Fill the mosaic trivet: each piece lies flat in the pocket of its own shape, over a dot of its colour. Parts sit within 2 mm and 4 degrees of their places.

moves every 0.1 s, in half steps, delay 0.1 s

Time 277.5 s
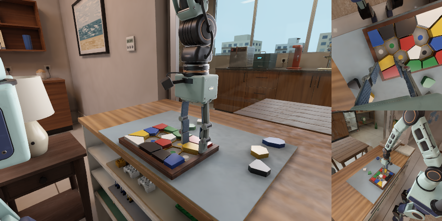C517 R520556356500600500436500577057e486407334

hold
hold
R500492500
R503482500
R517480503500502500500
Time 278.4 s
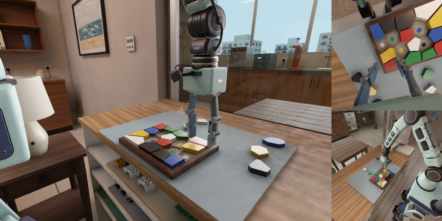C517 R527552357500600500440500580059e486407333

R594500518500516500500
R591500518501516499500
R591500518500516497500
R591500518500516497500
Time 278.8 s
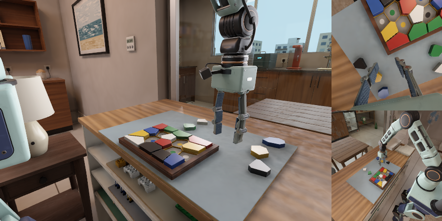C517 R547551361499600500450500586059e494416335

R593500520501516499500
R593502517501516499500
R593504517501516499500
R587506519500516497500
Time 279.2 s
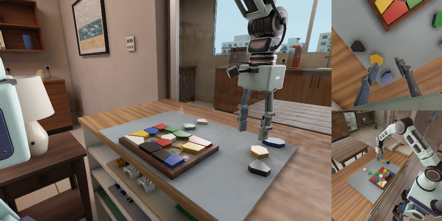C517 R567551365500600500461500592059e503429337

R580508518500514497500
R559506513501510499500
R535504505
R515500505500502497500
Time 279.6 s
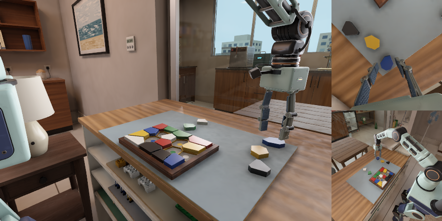C517 R583553368499600500470500595059e510446338

hold
R501498501
hold
hold
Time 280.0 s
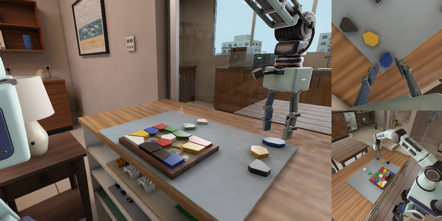C517 R585553368500600500471500596059e510448338

hold
R501510499
R500520497500502500500
R500526497
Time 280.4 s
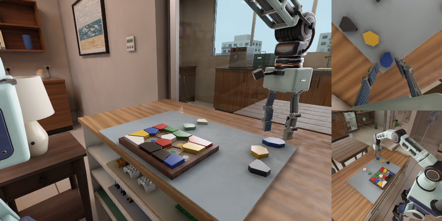C517 R585554368500600500471500596059e511448338

R501522499
R501514499
R500506500500500500479
R499502501
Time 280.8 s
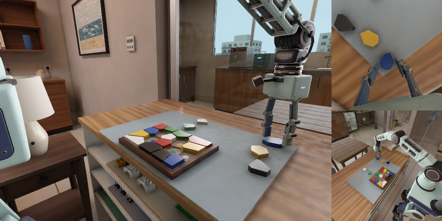C517 R586558368500600500472500596059e511451338

hold
R499502501
hold
hold
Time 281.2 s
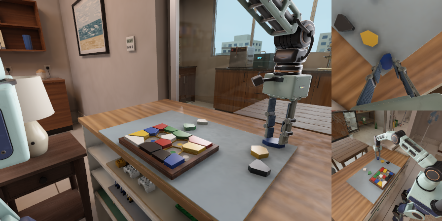C517 R586558368500600500472500596038e511451338

R500504500500500500497
hold
hold
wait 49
R500490500
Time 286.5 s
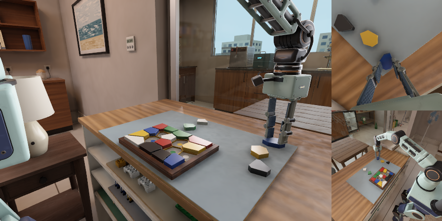C517 R586558368500600500472500596035e511451338

R500476500
R500470500
R499474499500502500524
hold
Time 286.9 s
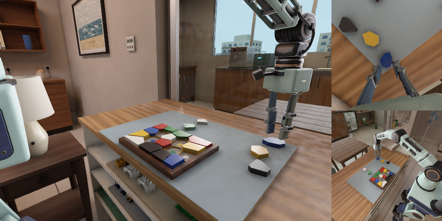C517 R585553368500600500472500596035e511448338

R500500500501502501500
hold
R500504500
R500502500
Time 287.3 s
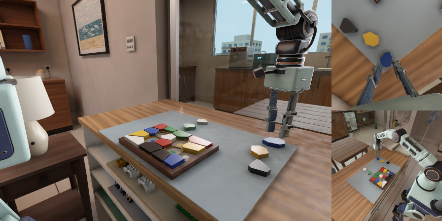C517 R585553368500600500473500596036e511447337

hold
hold
hold
hold
R500510500
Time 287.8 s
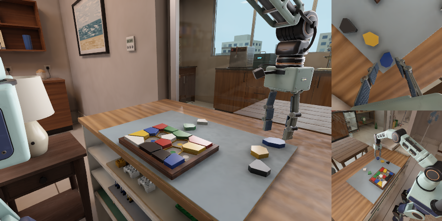C517 R585553368500600500473500596059e511448337

R500520500
R501524499
R501522499
R499516499
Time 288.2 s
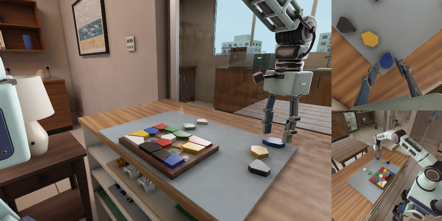C517 R586556368500600500473500596059e511450337

R500506500500500500479
R499500501
hold
R500500503
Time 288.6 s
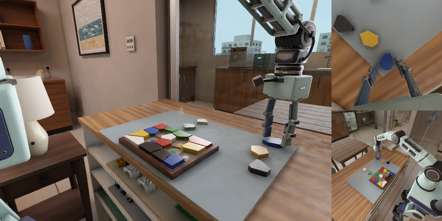C517 R585558368500600500473500596047e511451338

hold
hold
hold
hold
R500504500501498499497
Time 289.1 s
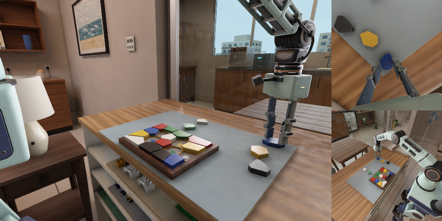C517 R585558368500600500473500596038e511451338

hold
R500504500500500500500
hold
hold
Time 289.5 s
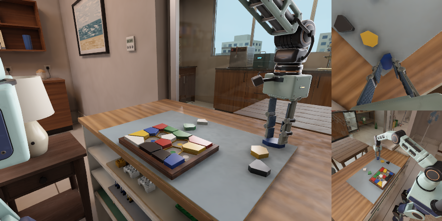C517 R585558368500600500473500596035e511450338

hold
R500490503
R500478503
R500470500
R500474497500502500524
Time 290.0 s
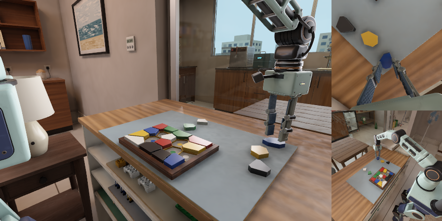C517 R585555368500600500473500596035e511449338

R501486499
R500500500
R500506500
hold
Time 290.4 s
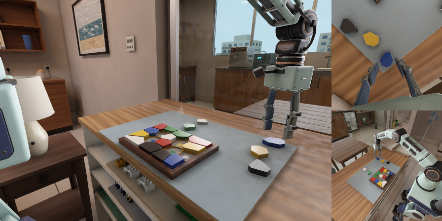C517 R585553368500600500474500597059e510447337

R500502500
hold
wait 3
R500510500
R500520500500498500500
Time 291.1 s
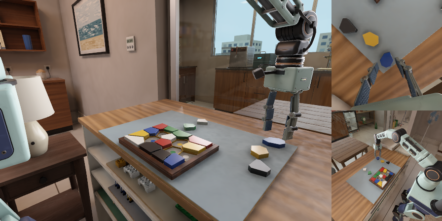C517 R585553368500600500474500597059e511447337

R500524500
R501520499
R500514500
R500508500500500500479
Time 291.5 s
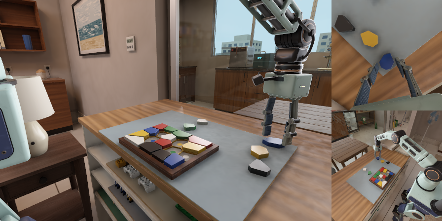C517 R585558367500600500473500596059e511450338

hold
R499500501
hold
hold
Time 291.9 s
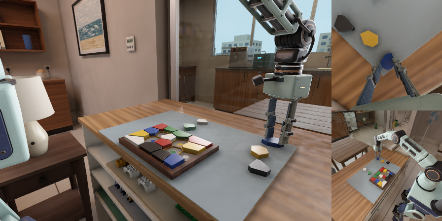C517 R585558368500600500473500596038e511450338

hold
R499504501500500500497
hold
hold
hold
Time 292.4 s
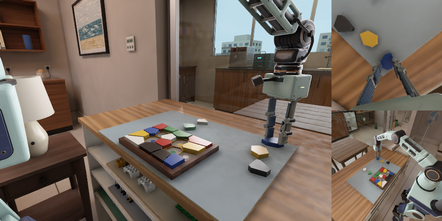C517 R585558368500600500473500596035e511450338

R500504500
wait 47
R500490500
R500478500
R500470503
R500472503500500500524
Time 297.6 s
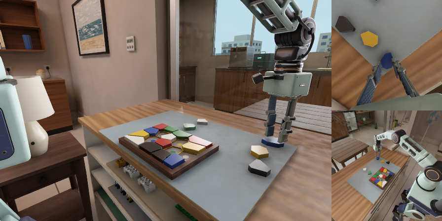C517 R585556368500600500473500596035e511449338

R501486504
R500500503
R499506501
R499504501
